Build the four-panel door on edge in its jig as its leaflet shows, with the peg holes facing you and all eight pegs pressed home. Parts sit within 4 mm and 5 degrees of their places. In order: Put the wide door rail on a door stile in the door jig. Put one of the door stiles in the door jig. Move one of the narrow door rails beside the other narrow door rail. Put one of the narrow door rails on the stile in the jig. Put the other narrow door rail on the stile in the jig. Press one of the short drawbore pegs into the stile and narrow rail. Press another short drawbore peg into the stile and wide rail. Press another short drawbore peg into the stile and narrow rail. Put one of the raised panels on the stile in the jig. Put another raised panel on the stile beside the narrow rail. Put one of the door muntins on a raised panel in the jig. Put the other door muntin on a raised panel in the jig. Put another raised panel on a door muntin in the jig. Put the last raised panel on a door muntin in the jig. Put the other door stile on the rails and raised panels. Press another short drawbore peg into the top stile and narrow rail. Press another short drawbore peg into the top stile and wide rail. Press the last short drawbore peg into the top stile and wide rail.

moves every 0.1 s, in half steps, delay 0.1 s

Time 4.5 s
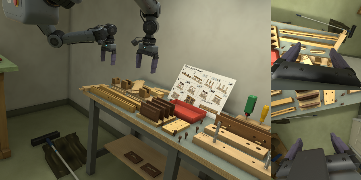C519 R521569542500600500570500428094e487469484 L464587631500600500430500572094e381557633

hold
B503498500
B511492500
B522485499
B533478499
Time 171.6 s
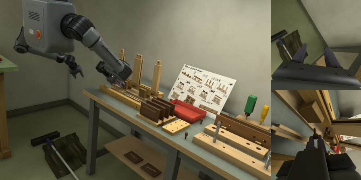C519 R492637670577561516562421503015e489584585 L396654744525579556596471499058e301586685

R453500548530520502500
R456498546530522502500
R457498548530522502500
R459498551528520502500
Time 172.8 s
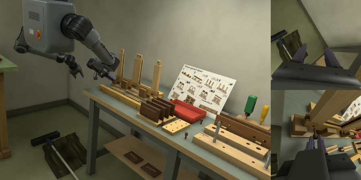C519 R476636696582555517554436445015e471581610 L396654744525579556596470499058e301586685

hold
hold
R504500503
R507500507
R506500509
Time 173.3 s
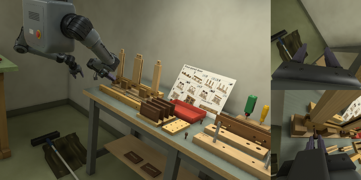C519 R477636696582555516554436445015e471580610 L396654744525579556596470499058e301586684

R505500507
R503500505
R504500503
R503498505
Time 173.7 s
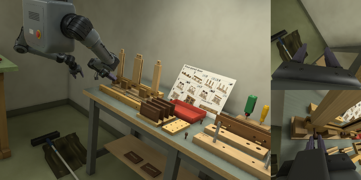C519 R478636698582555516554436445015e470580611 L396654744525579556596470499058e301586684

R505498505
R507500506
R507500506
R505500503
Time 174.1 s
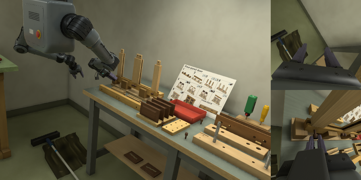C519 R479636699582555517554436445015e470580611 L396654744525579556596470499058e301586685

hold
hold
R505500503
R509500508
R510500510
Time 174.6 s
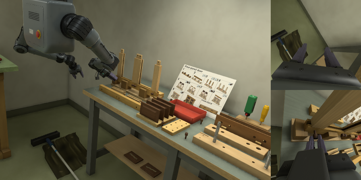C519 R479636699582555516554436445015e470580612 L396654744525579556596471499058e301586684

R510500510
R510500510
R512500511
R514500513
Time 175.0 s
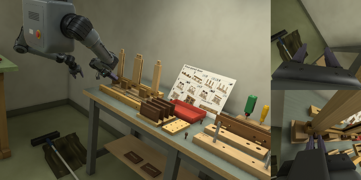C519 R480636700582555516553435445015e469579612 L396654744525579556596471499058e301586684

R517500516
R517500516
R516500513
R519500516
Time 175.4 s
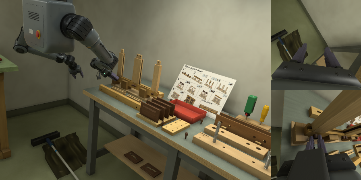C519 R481636701582555515553435445015e468579613 L396655744525579556596471499058e301586684

R521500519
hold
R517498516
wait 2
R509500508502500500514
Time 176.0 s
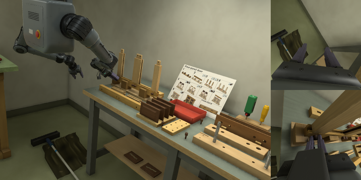C519 R482637702582555515553435445015e468579614 L396655743525579556596471499058e301586684

R498498502500500500500
R478484496
R459472492500500500510
R455474493
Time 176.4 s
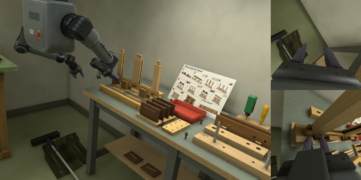C519 R479634701582555514553435445030e468579613 L397654744525579556595470499058e301586685

R466482495
R486490497
R496496497
hold
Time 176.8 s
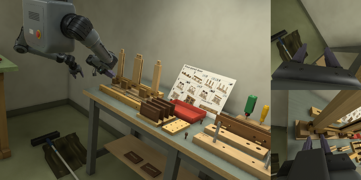C519 R473631700582555514553435445030e467579614 L396654744525579556596470499058e301586685

hold
hold
R500496500 L500494500
R500486500e502486500 L500486500e500486500
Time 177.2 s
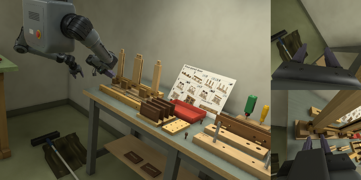C519 R473630700582555514553435445030e468579614 L396654744525579556596470499058e300585685

R502476502e500472500 L500476500e502474500
R502466502e500464500 L500468502e502464500
R500460500e502462498 L500460500e500462500
R498452500e504460499 L500452500e498460500
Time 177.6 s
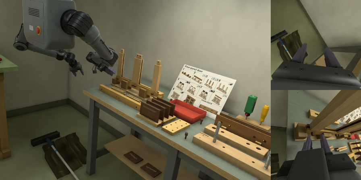C519 R473623700582555514553435445030e468572614 L396646744525579556596470499058e300578685

R500452500e504460499 L500452500e498460500
R500458500e502460498 L500458502e500462500
R500462498e500462498 L500462500e500462500
R500462500e500460500 L500462498e500462500
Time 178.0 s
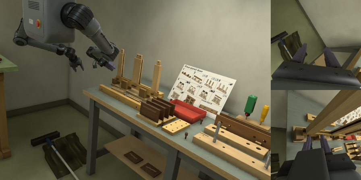C519 R473613700582555514553435445030e468563614 L396637744525579556596470499058e300570685

R500464500e500460500 L500462500e500462500
R500462500e500460500 L500462500e500460500
R500462500e500460498 L500462500e500460500
R500460500e500460498 L500460500e500460500
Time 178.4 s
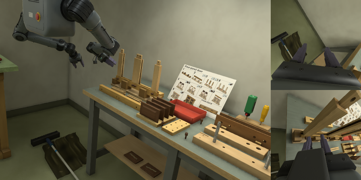C519 R473604700582555514553435445030e468554614 L396628744525579556596471499058e300561684

R500462500e500460498 L500460500e500460500
R500460500e502460500 L500460500e500460500
R500462500e500460500 L500462500e500462500
R500460500e500460498 L500460502e500462500
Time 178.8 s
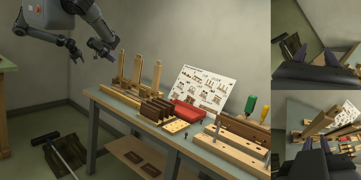C519 R473595700582555514553435445030e468545614 L396619744525579556596470499058e300552684

R500460500e500460498 L500460500e500460500
R500460500e500460498 L500460500e500460500
R500462500e500460500 L500462500e500460500
R500462500e500460500 L500462500e500460500
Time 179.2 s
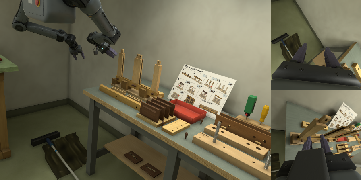C519 R473587700582555514553435445030e468536614 L396610744525579556596470499058e300543684

R500462500e500460500 L500462500e500460500
R500460500e500460500 L500462500e500460500
R500460500e502460500 L500460500e500460500
R500464500e500462500 L500462500e502462500
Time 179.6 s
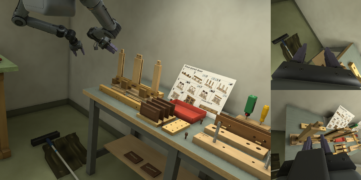C519 R473578700582555514553435445030e468527614 L396601744525579556596470499058e300534684

R500470500e498464500 L500470500e502462500
R500480500e496470499 L500482500e504470501
L500490500
R500498500
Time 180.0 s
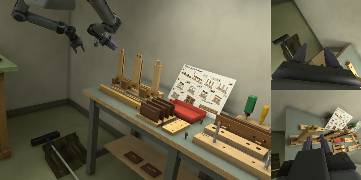C519 R473573700582555514553435445030e467521614 L396597744525579556596470499058e301528685

hold
hold
L500500500
hold
R509502486504504503500
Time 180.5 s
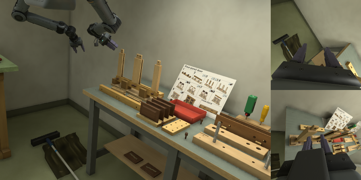C519 R473573700582555514553435445030e468521614 L396597744525579556596471499058e301528685

R521506468507512507500
R534514444510520512500
R538520426511526515500
R542524417513528517500
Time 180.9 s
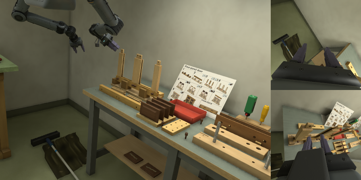C519 R478575691580560509550442436030e475526604 L396597744525579556596470499058e301528685

R542524417513528517500
R542524417513530517500
R542524417513530517500
R542524417513530517500
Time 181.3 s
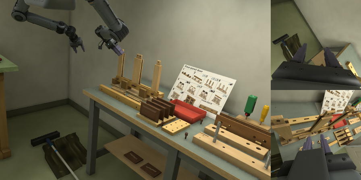C519 R487581672572570498541456420030e482532588 L396597744525579556596470499058e301528685

R539522418513530517500
R539522418513530517500
R540524416511528517500
R540524416511528517500
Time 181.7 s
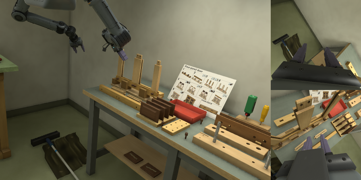C519 R496586654560579491526470408030e484537569 L396597744525579556596470499058e301528685

R539524418513530517500
R539522420513530517500
R539522420513530517500
R539524420513528517500
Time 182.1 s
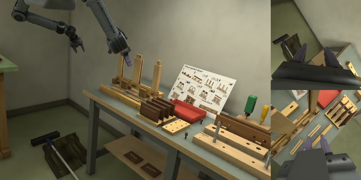C519 R505591635546588487508481402030e477542551 L396597744525579556596470499058e301528685

R539522420511528515500
R539522420511530515500
R540522423513530517500
R539522422513528517500
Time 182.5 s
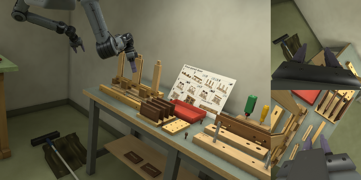C519 R513596617531594487487491401030e463548541 L396597744525579556596470499058e301528685

R539522422513528517500
R539522422513530517500
R538520424511530517500
R540520425511528517500
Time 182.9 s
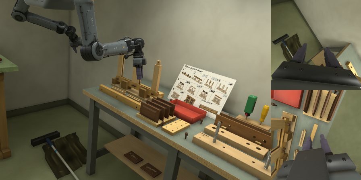C519 R522601599516598492466498406030e448553545 L396597744525579556596470499058e301528685

R540520425513528517500
R540520426513530517500
R539520428511530517500
R539518428511528517500
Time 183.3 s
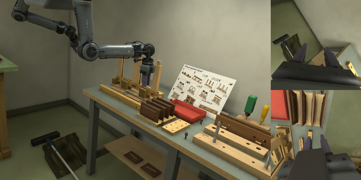C519 R530606581502600500446501416030e447554556 L396597744525579556596470499058e301528685

R539518428513528515500
R535516440512524513500
R525512456508518512500
R515506475503510507500
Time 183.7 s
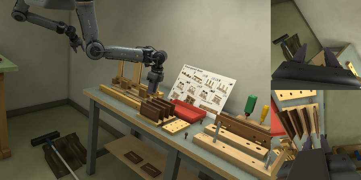C519 R538610567491599510430501428030e456551561 L396597744525579556596470499058e301528685

hold
R500500500500500500500
hold
R502500500
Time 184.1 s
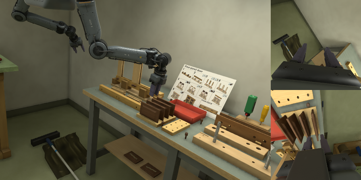C519 R539610564489599511428500430030e457551561 L396597744525579556596470499058e301528685

R499520504
R494546509
R492560511500500502500
R492564509
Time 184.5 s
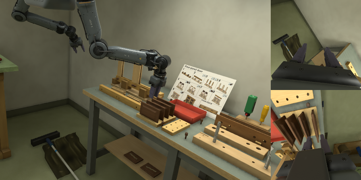C519 R538617566489599511428500430030e457551564 L396597744525579556596470499058e301528685

R494556507
R493544507
R495532503
R498524502
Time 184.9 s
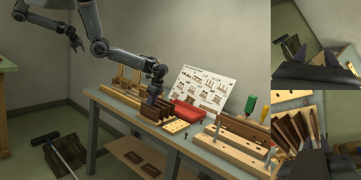C519 R537628567488599511428499430030e458550568 L396597744525579556596470499058e301528685

R500516502
hold
R500500500
R500500500500500500470
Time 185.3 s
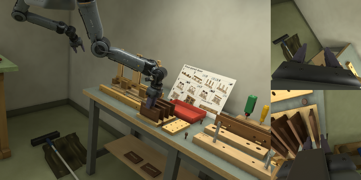C519 R537631567489599511428500430030e459550568 L396597744525579556596470499058e301528685

R498500500
hold
hold
hold
hold
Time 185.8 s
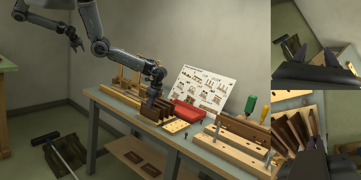C519 R537631567489599511428500430009e459550568 L396597744525579556596470499058e301528685

hold
hold
R500486500
R502470500
R502464500
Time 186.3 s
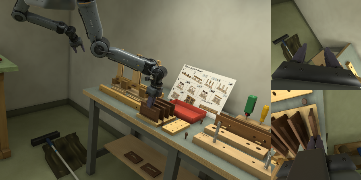C519 R537628567489599511428500430008e458550568 L396597744525579556596471499058e301528685

R500462502
R494454511502500500500
R485446523506500501500
R471440543507502504500
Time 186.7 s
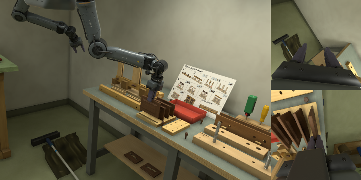C519 R535618570489599513428501430008e454551566 L396597744525579556596470499058e301528685

R459438561507502506500
R451440571507500506500
R450442573507500506500
R450444573507500506500
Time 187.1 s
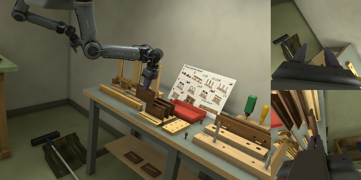C519 R525604585486597518428502431008e446553564 L396597744525579556596471499058e301528685

R450444575507500506500
R451446578505498505500
R455446579503498505500
R459446579504500503500e493500513
